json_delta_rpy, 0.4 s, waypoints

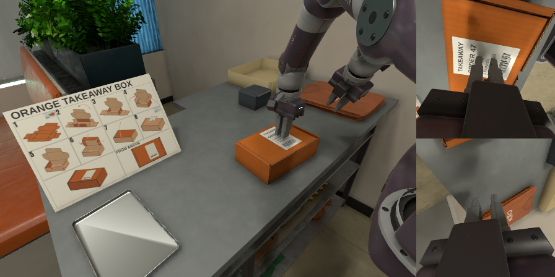R 422 -260 163, 39 -27 -88, 92 1 40, 20. L 482 -92 95, 2 0 -100, -100 -2 -2, 14. Base. Camera 90 427 498, 71 -43 -56, -55 -83 -7

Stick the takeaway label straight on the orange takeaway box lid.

{"right": {"position": {"x": -0.1, "y": -0.3, "z": 0.1}, "rotation": {"roll": -0.1, "pitch": -0.1, "yaw": 0.0}}, "left": {"position": {"x": -38.1, "y": -1.2, "z": -7.1}, "rotation": {"roll": 0.0, "pitch": 0.1, "yaw": 0.0}}, "base": {"forward": 0.1, "left": 0.1, "turn_left": 0.0}}
